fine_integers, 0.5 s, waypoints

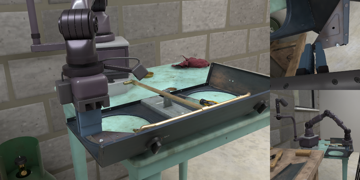R 510 -44 91, 0 0 -100, 96 27 0, 7. Camera 960 -32 307, -93 16 -32, 18 98 -4
51034,-4448,9134,18965,25022,-17,720

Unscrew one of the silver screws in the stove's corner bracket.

51049,-4420,9091,13072,28542,-27,443
